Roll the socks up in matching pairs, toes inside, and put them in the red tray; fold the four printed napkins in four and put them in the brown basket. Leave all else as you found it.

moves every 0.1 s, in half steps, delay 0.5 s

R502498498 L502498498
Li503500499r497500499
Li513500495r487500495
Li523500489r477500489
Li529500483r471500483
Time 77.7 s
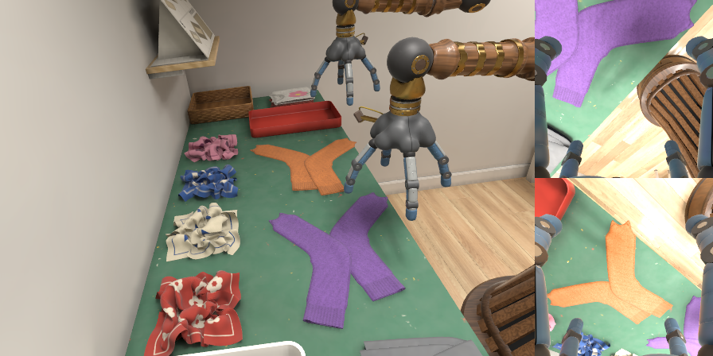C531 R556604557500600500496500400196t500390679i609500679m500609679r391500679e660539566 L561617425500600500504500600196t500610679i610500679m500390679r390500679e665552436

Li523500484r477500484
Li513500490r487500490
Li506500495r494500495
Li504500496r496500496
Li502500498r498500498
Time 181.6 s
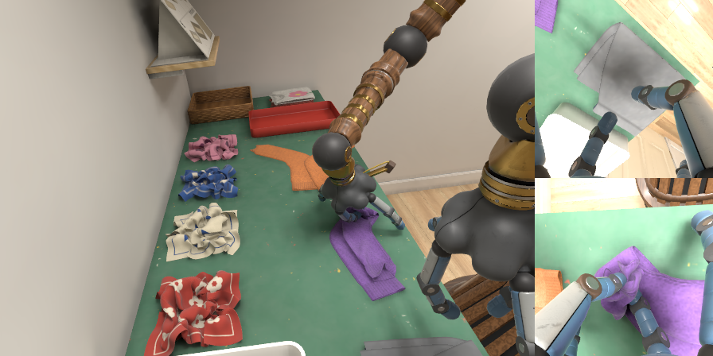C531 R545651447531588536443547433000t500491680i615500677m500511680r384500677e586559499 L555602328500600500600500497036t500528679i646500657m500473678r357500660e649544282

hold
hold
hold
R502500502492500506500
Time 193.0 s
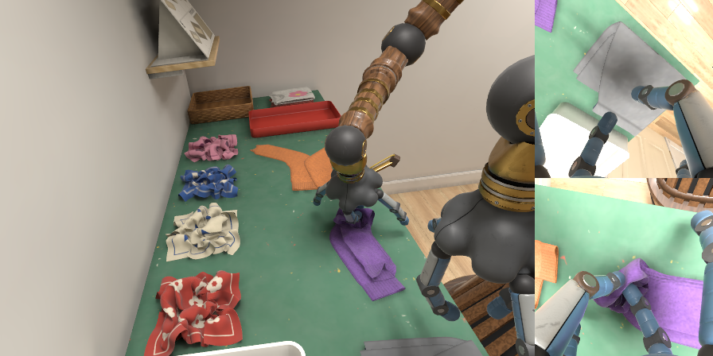C531 R543646440520590539457544421001t500489680i615500677m501509677r385500677e583557498 L555602328500600500600500497036t500528679i646500657m500473678r357500660e649544282

R493502482523494491500
R493502482521494491500
R495502482519494491500
R497502486514494495500
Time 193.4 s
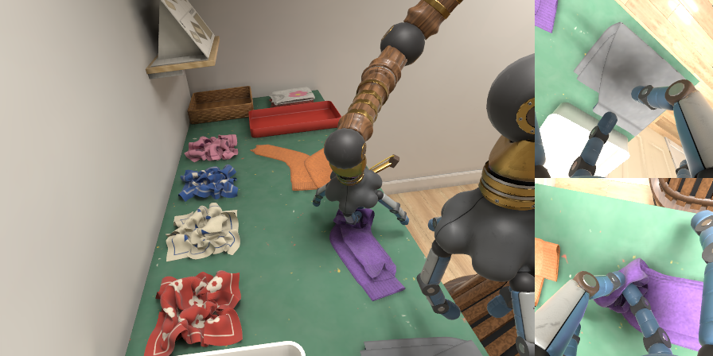C531 R543646438523586545461550423001t500489680i615500677m501509677r385500677e580555491 L555602328500600500600500497036t500528679i646500657m500473678r357500660e649544282

R499506490508492498500
R500508494506492498500
R500508494504494500500
R500508492504494500500
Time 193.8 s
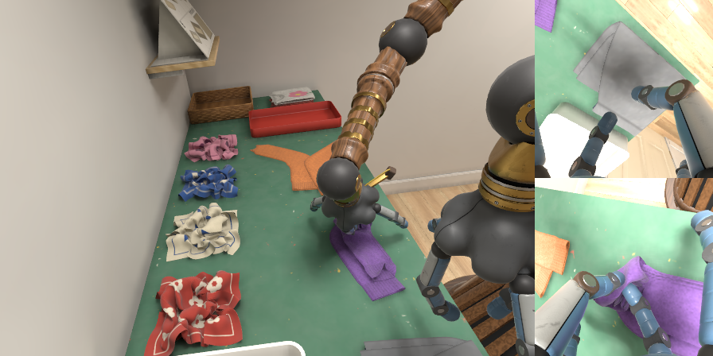C531 R541647434528575560469566431001t500489680i615500677m501509677r385500677e575549470 L555602328500600500600500497036t500528679i646500657m500473678r357500660e649544282

R500508492504494500500
R502504496504496500500
hold
hold
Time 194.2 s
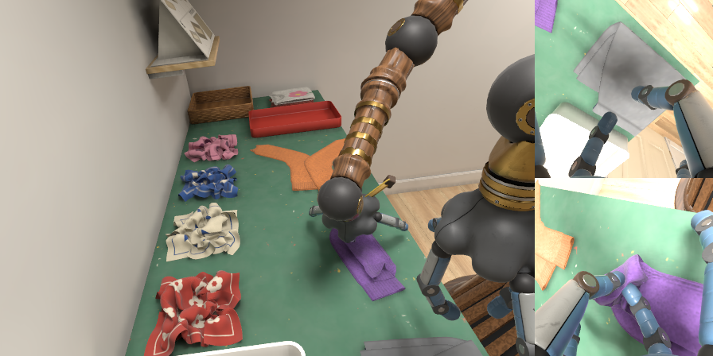C531 R540648432526571565474570434001t500488680i615500677m501509677r385500677e576546460 L555602328500600500600500497036t500528679i646500657m500473678r357500660e649544282

hold
hold
hold
R504496504
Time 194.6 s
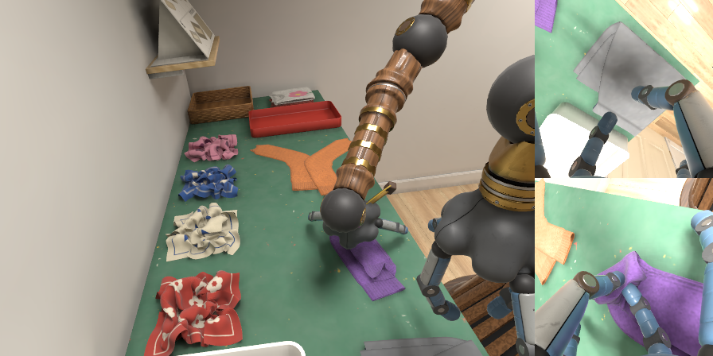C531 R540650431525569568476572435001t500488680i615500677m501509677r385500677e577545453 L555602327500600500600500497036t500528679i646500657m500473678r357500660e649544282

hold
hold
hold
hold
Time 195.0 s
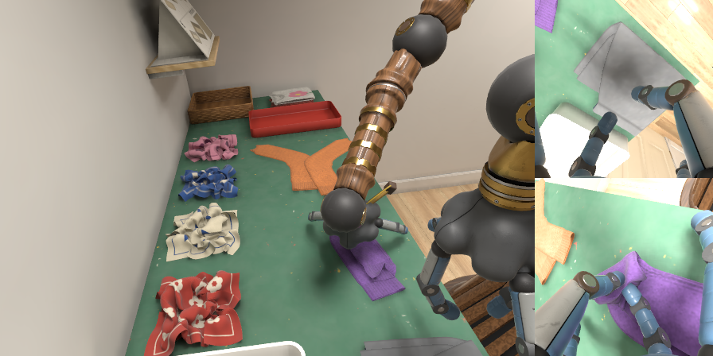C531 R540650431525569568476572435001t500488680i615500677m501509677r385500677e577545454 L555602328500600500600500497036t500528679i646500657m500473678r357500660e649544282

R502498502488496503500t500528479i503500499m499467473r497500499
R504500500478490507500t500510490i514500493m499488488r486500493
R504500502473492510500t500488498i523500486m499513500r479500488
R504500500470496508500t500480500i522500486m500523502r483500490
R502498498470496508500t500479501i516500489m500525504r484500489e503516578
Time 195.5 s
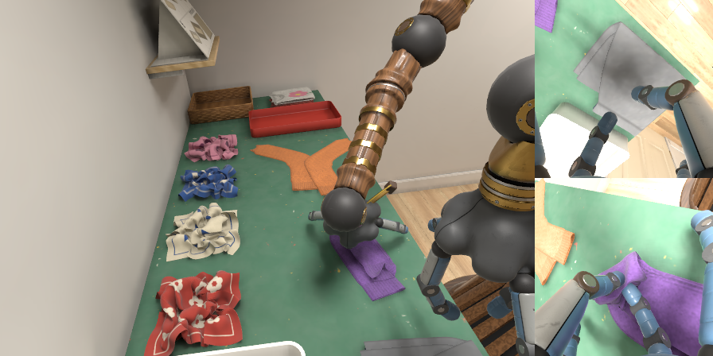C531 R540649431525569568476572435001t500488680i615500677m501509677r385500677e577546454 L555602328500600500600500497036t500528679i646500657m500473678r357500660e649544282

R502500496470496508500t500488500i510500492m500516503r488500490
R500498496470498508500t500498500i505500495m500505502r492500493
R500498496470498508500
R502498496470496508500i503500497m500499500r497500497
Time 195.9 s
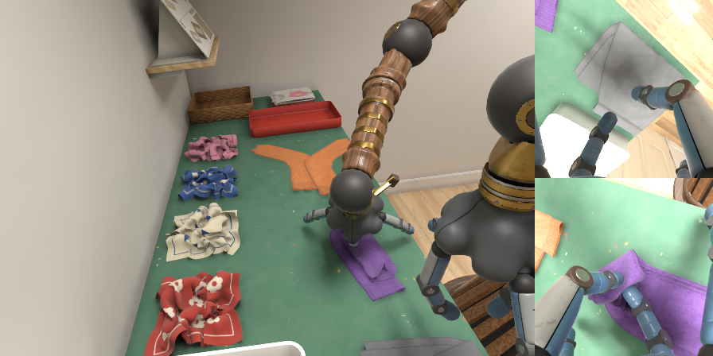C531 R540650430516582554476557421020t500478678i635500666m500518676r366500667e577551475 L555602328500600500600500497036t500528679i646500657m500473678r357500660e649544282

R502496498470496508500i503500497
R502496498470498506500i503500497
R500496496470498506500r497500497
R500496496470496508500i503500497r497500497
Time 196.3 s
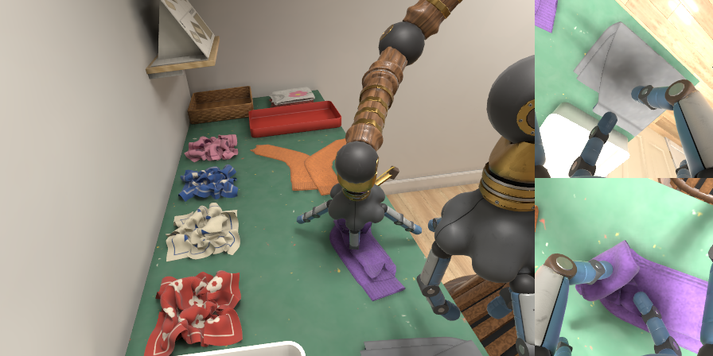C531 R540650428509593535476536410046t500467679i641500662m500533679r358500661e581555492 L555602328500600500600500497036t500528679i646500657m500473678r357500660e649544282

R502496498468496508500t500501500i503500497r497500497e541514552
R502496500468498506500i503500497r497500497
R502496500470498506500r497500497
R502498502478498505500i505500495r497500497
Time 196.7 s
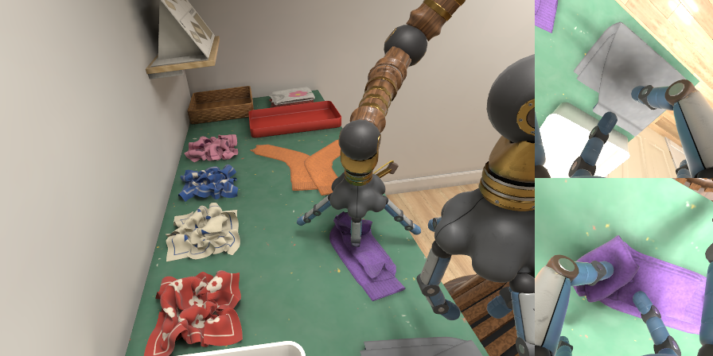C531 R539650426503599513476514404045t500468679i639500663m500532679r359500662e589560505 L555602328500600500600500497036t500528679i646500657m500473678r357500660e649544282

R502502502i506500495
R502506500r495500496
R502506500r494500495
R502504502i505500496
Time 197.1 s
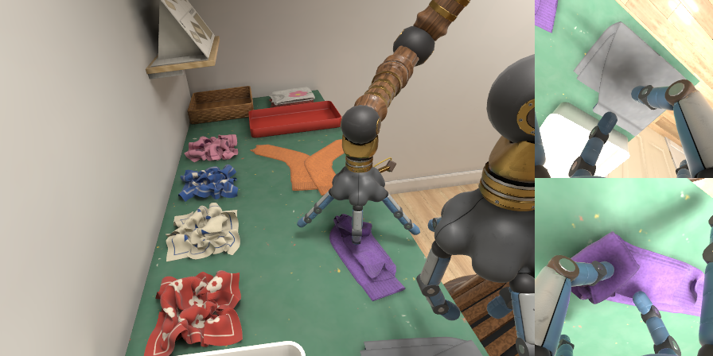C531 R539649424498600491479490403044t500468679i637500665m500532679r362500664e599563516 L555602328500600500600500497036t500528679i646500657m500473678r357500660e649544282

Rt500500499i505500496r495500496
Ri505500496r495500496
Ri504500496r495500496
Ri503500497r497500497
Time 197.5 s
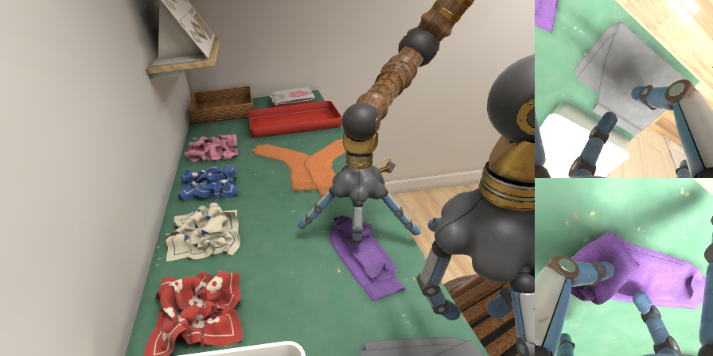C531 R539650424497599487479486403044t500469679i639500664m500532679r361500664e601564517 L555602328500600500600500497036t500528679i646500657m500473678r357500660e649544282

R502494502t500499501
R502484502
R502478502
R500476502
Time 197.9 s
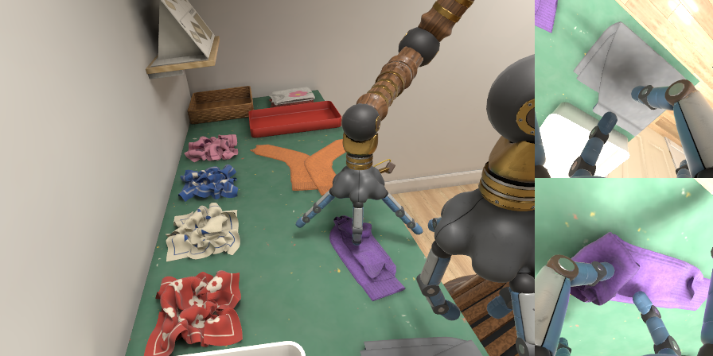C531 R539650424497599487479486403043t500469678i644500660m500532679r356500660e602564517 L555602328500600500600500497036t500528679i646500657m500473678r357500660e649544282

R500476502
R502476502
R502482502
hold
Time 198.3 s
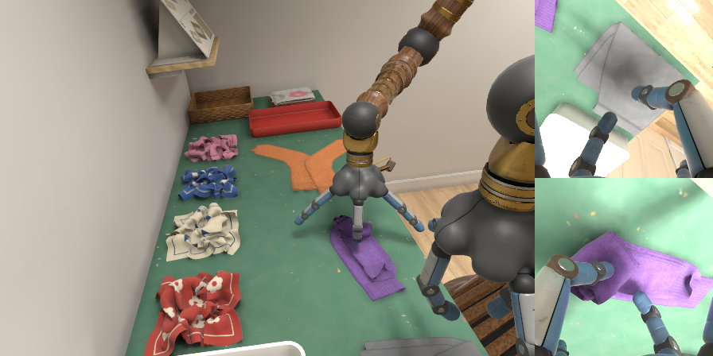C531 R539648424497599487479486403045t500468679i646500658m500532679r354500658e601564518 L555602328500600500600500497036t500528679i646500657m500473678r357500660e649544282

hold
hold
hold
hold
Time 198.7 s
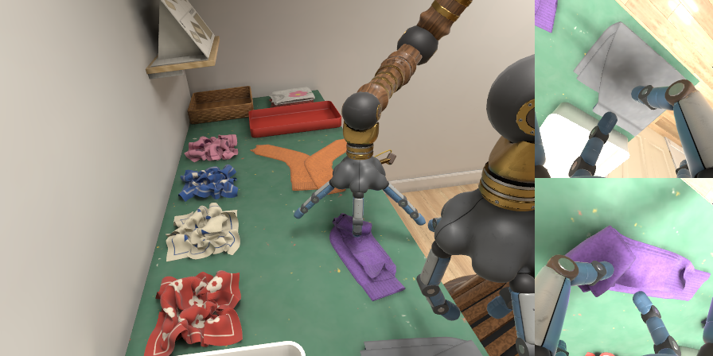C531 R539643424497599487479486403045t500468679i646500658m500532679r354500658e601563519 L555602328500600500600500497036t500528679i646500657m500473678r357500660e649544282

R502500500
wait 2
R505496520496500500500t500499500m500501500
R508496540492500500500t500498500m500502500
R509496548488500503500
R511496547488500503500
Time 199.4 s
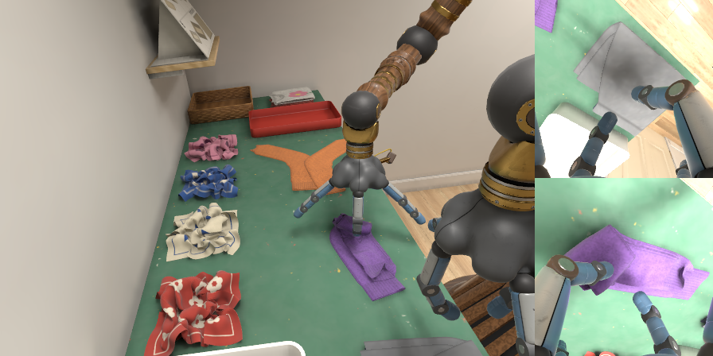C531 R539643424497599487479486403045t500468679i646500658m500532679r354500658e601563519 L555602328500600500600500497036t500528679i646500657m500473678r357500660e649544282

R511496545490500501500
R508500540492500500500
R504510526
R501520510
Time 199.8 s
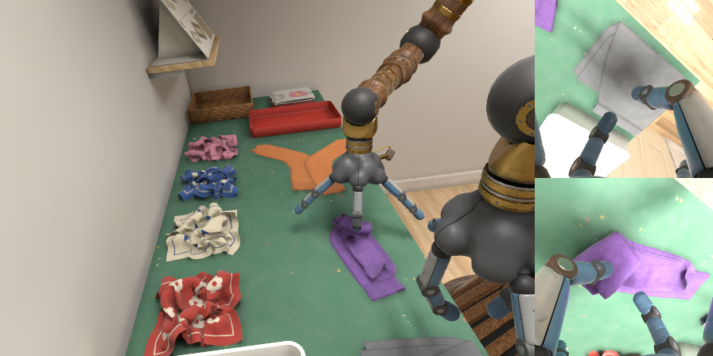C531 R540643430496598481480481404048t500466679i646500658m500533679r354500658e607564526 L555602328500600500600500497036t500528679i646500657m500473678r357500660e649544282

R502524502
R504524502500500500500
R502524502
R502522502
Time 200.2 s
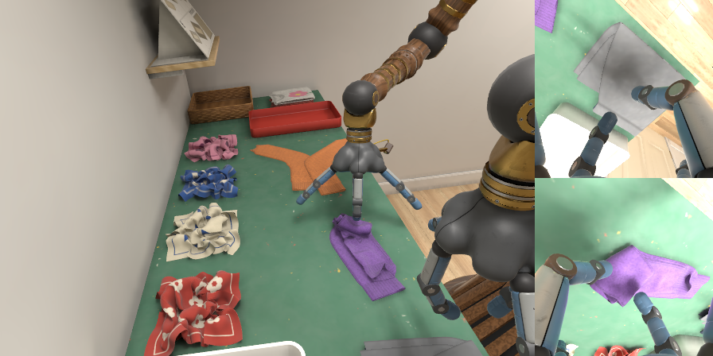C531 R541643438494597475480475405048t500466679i646500658m500534679r354500658e614564533 L555602328500600500600500497036t500528679i646500657m500473678r357500660e649544282

R502516502
R500510500
R500508502
R502508502
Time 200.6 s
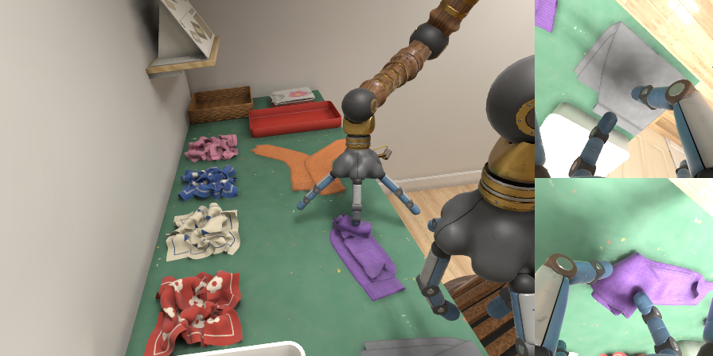C531 R541649438495597476480475405048t500466679i646500658m500534679r354500658e614564532 L555602328500600500600500497036t500528679i646500657m500473678r357500660e649544282

hold
hold
hold
R502500500t500506500m500494500
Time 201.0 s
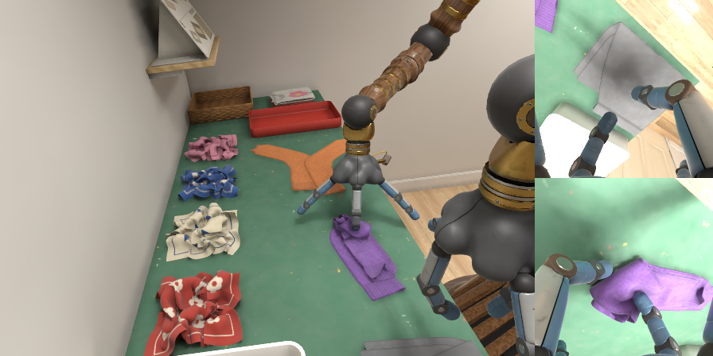C531 R541652438495597475480475405049t500466679i646500658m500534679r354500658e615565531 L555602328500600500600500497036t500528679i646500657m500473678r357500660e649544282

R500500498498500500500t500511500m500489500
R500500496t500512500m500488500
Rt500512500m500487500
R502500498t500507500m500492499
R500500498t500512494i497500503m500481490r503500503
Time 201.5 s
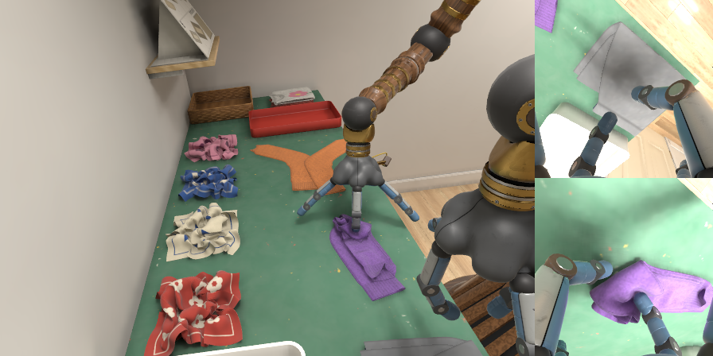C531 R542653438495597475480475405047t500467679i646500658m500533679r354500658e615565530 L555602328500600500600500497036t500528679i646500657m500473678r357500660e649544282

R500500496498500500500t500522486i492500506m500466478r508500506
R502500496t500528481m500460470
R502500496t500524484i492500506m500466474r508500506
R502500496t500523484i492500506r508500506
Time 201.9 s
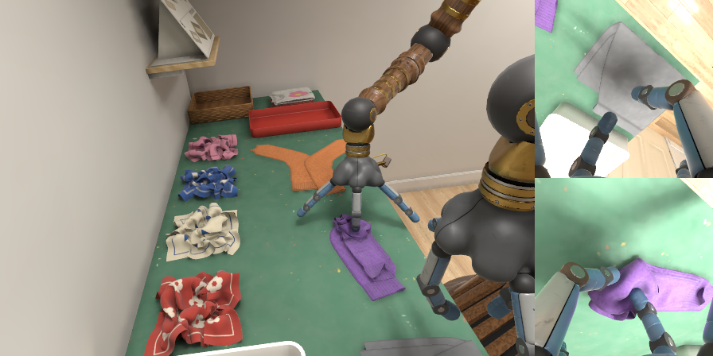C531 R541653436495597475480474406021t500481679i646500658m500522680r354500658e615565530 L555602328500600500600500497036t500528679i646500657m500473678r357500660e649544282

R502500496i492500505r508500505
R502500496498500502500i492500505r508500505
R502500496i492500505r508500505
R500500496i492500505r508500505
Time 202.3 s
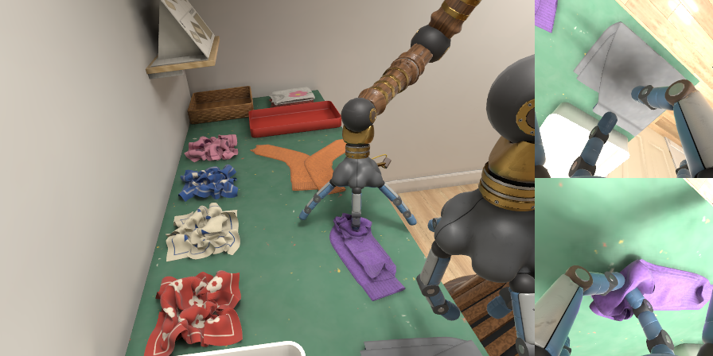C531 R541653435495596474480473406005t500488676i638500664m501513675r363500664e614566529 L555602328500600500600500497036t500528679i646500657m500473678r357500660e649544282

R500500494498500500500i491500505r509500505
Ri491500504r508500504
R502500498i493500503r507500503
hold
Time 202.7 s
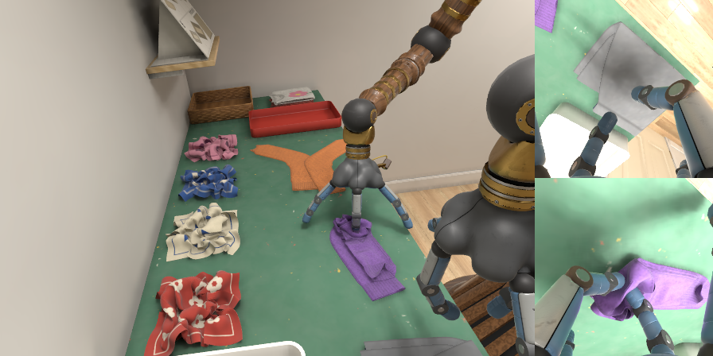C531 R541653434494596473480473406005t500488676i628500671m501513675r372500671e615566529 L555602328500600500600500497036t500528679i646500657m500473678r357500660e649544282

hold
hold
hold
R502496498508498498500 L508494473500496500500
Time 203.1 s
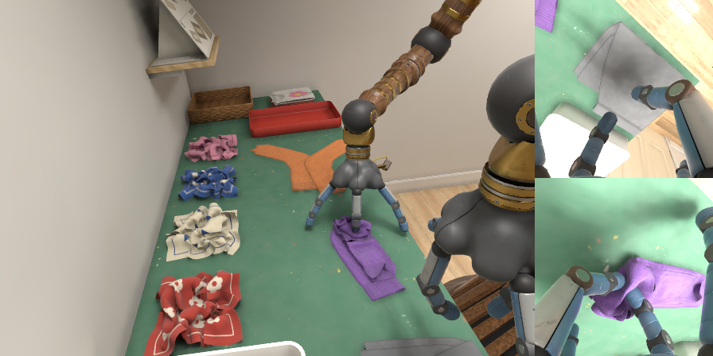C531 R540653433494596473480472406005t500488676i617500676m501513675r382500676e614566528 L555602328500600500600500497036t500528679i646500657m500473678r357500660e649544282

R502490496518498497500 L515488443500490500500
R500488494520498497500 L518486429500488500500e531476476
R500490492520498497500 L518488431500488500500e524454461
R500490494522498497500 L516488435500488500500e522456465
R500488494522498497500 L516486435500490500500
R500488496522498497500 L516486437500490500500
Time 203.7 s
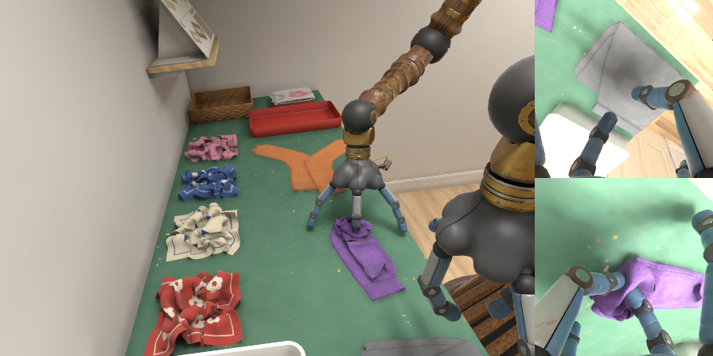C531 R541652433495597477480476405005t500488676i616500677m501513675r384500677e611565526 L556601324500600500600500499036t500528679i646500657m500473678r357500660e652543281

R502490496520496497500 L518486435500488500500
R502490492520496497500 L521486441498488500500
R501492490520496497500 L523488451498486500500
R501492488520494499500 L523490453500486500500
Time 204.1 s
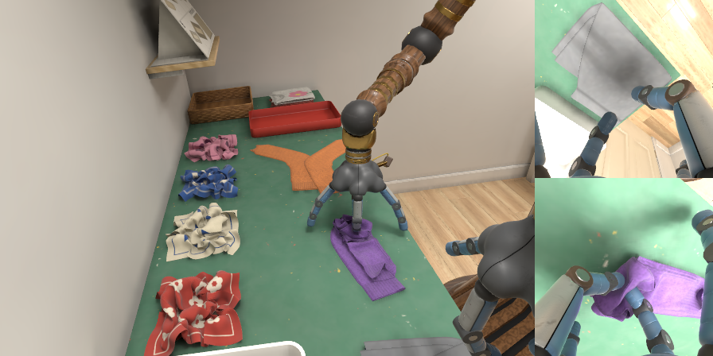C531 R540650432498600492481492402005t500488676i616500677m501512675r384500677e602563520 L559599308500600500600500508036t500528679i646500657m500473678r357500660e659535274

R501494490520494499500 L523490453500486500500e522488493
R501494490520494499500 L523488453498486500500
R501494490520494497500 L523488453498488500500
R501492490520494497500 L523488453500488500500
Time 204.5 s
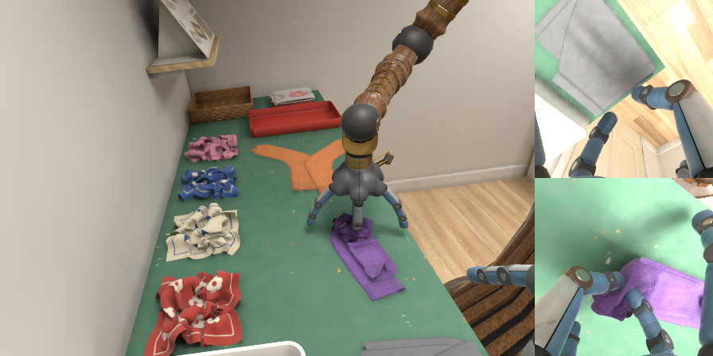C531 R540648431501600508484508402005t500487676i616500677m501511675r384500677e593561512 L563597294500600500599500517036t500528679i646500657m500473678r357500660e666533273

R501492490520494499500 L523488453500486500500
R501494490520496499500e467478446 L523488453500486500500
R501494490520494499500m500469476 L521490457500488500500
R503496486522492499500 L514492473498492500500
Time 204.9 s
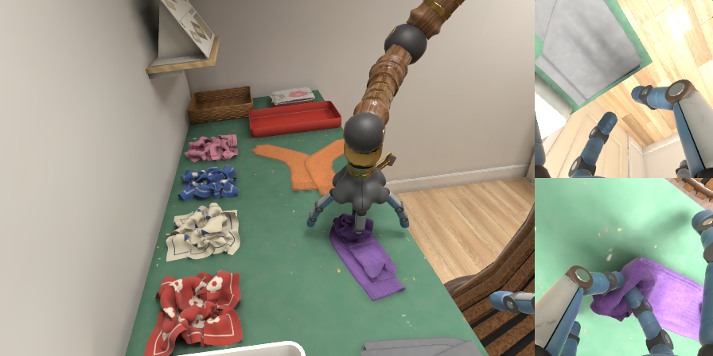C531 R540647428502597523488523403005t500487677i616500677m500511674r384500677e585557502 L568595283500600500596500527036t500528679i646500657m500473678r357500660e672531271

R503500482524490501500 L506496494
R503502480524490501500
R505502480524490501500t500525482
R505500480524488501500
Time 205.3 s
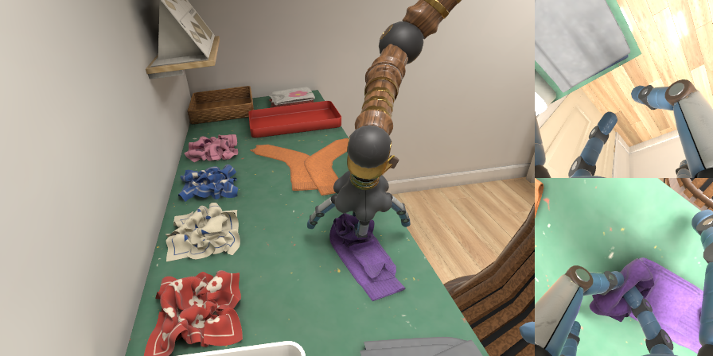C531 R540646426503593538492538408004t500486677i616500677m500510674r384500677e578553491 L572593272500600500593500537036t500528679i646500657m500473678r357500660e677530271

R505500482522488501500
R505502486516490501500
R503504490510492501500
R504506494508492502500
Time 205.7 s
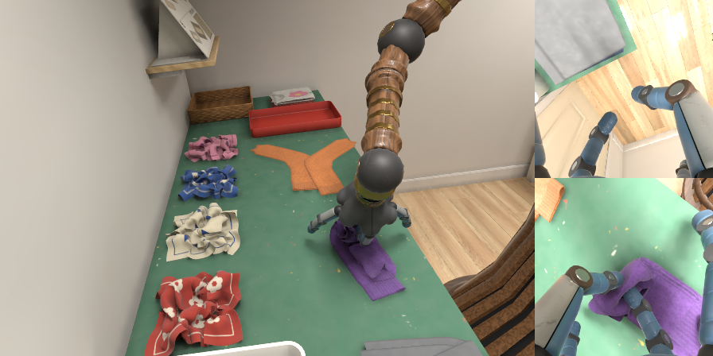C531 R540646422500584554499554416004t500486677i616500677m500510674r384500677e575550474 L573592269500600500592500539036t500528679i646500657m500473678r357500660e678530271

R504508494508492502500
R506510492508492502500
R506508492508492502500
hold
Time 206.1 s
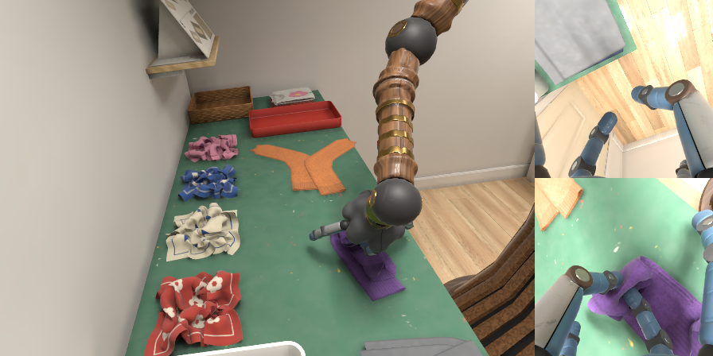C531 R541646419496575566505566425004t500486677i616500677m499509673r384500677e576548460 L573592269500600500592500539036t500528679i646500657m500473678r357500660e678530271

hold
hold
hold
hold
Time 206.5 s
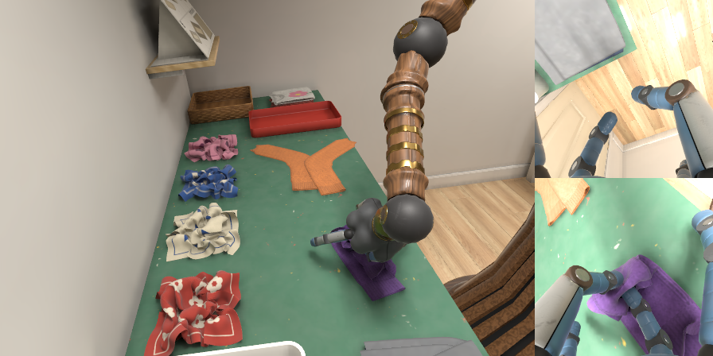C531 R541648417491570570509571430004t500486677i616500677m499509673r384500677e579547452 L573592270500600500592500539036t500528679i646500657m500473678r357500660e678530271

hold
R504498498488504499500t500525482m501471478
R504498494474506498500t500516488i508500497m501482487r492500497
R502498496470504496500t500498497i520500489m501504499r483500491
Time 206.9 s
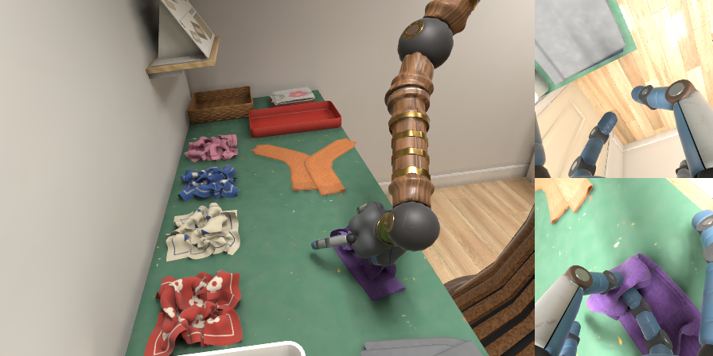C531 R541648417490570571510572431004t500486677i616500677m499509673r384500677e579547452 L573592270500600500592500539036t500528679i646500657m500473678r357500660e678530271

R502498496470500496500t500485501i526500483m501521505r478500487 L502496504500500500500
R502498494470500496500t500483502i521500485m501524506r484500489e492506565
R504500494470500496500t500484503i513500490m500522506r486500489
R502498494470498496500t500494501m500508502r491500492
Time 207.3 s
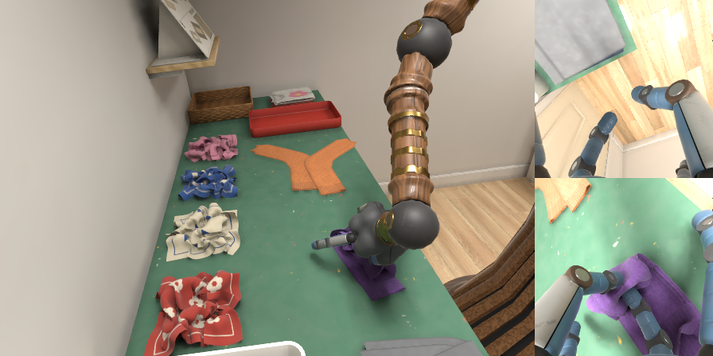C531 R541648415492574567509567426004t500485677i616500676m499509673r384500677e577548459 L573592269500600500592500539036t500528679i646500657m500473678r357500660e678530271

R502498494468498496500t500500501m500501500
R502496496468500496500t500502500
R504496496470500496500
R504496494470500496500m500499500
